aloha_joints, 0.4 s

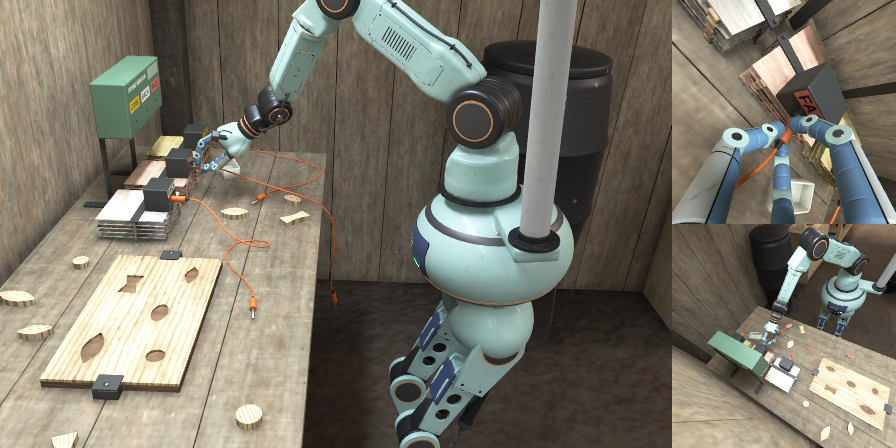R joints 34 49 98 123 27 -84, 601 -315 899, 73 -8 -68, 24 -90 37, 12, tips 0 -8 146, 14 6 146, -17 6 151. Torso joints 310. Base. Camera 314 1182 1529, -3 -88 -47, -100 2 3
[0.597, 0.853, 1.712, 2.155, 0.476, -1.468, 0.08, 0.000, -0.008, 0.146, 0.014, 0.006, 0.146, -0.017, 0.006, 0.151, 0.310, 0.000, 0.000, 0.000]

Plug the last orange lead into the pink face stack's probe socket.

[0.601, 0.855, 1.704, 2.147, 0.471, -1.460, 0.00, 0.000, 0.006, 0.139, 0.012, 0.004, 0.145, -0.011, 0.001, 0.148, 0.310, 0.000, 0.000, 0.000]
